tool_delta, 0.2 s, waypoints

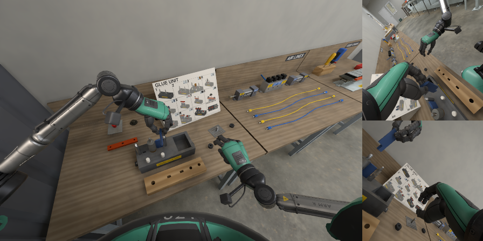R 157 474 288, -13 71 69, -33 -69 64, 19, tips 15 30 124, 24 64 125, 6 64 125, -10 40 66, -22 39 59. L -72 370 288, 1 100 0, -99 1 -16, 3, tips 15 -36 124, 23 -54 126, 6 -55 125, -10 -43 56, -22 -42 51. Base. Head -2 47. Camera 658, 0 74 68, 100 0 0

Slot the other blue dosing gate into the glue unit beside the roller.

R500500500500500500501r500500500l500500500 L484519500500500482497t502486495i499507497m500506497r500500500l500500500 B500500500
